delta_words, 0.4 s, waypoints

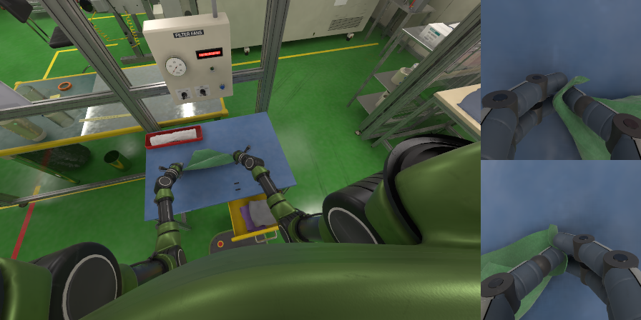R -12 902 486, -10 90 42, 83 31 -47, 0, tips 0 -4 146, 12 2 147, -12 6 147. L -355 902 403, -10 90 42, 30 -38 88, 0, tips 0 7 145, 12 -3 147, -12 -6 147. Base. Camera 1734, 0 88 47, 100 0 0

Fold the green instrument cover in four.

R left 3 up 26 away 22 tipaway 0t500523487i500483491m500483492 L left 4 up 26 away 20 open 1t500478488i500518490m500518491 B500500500
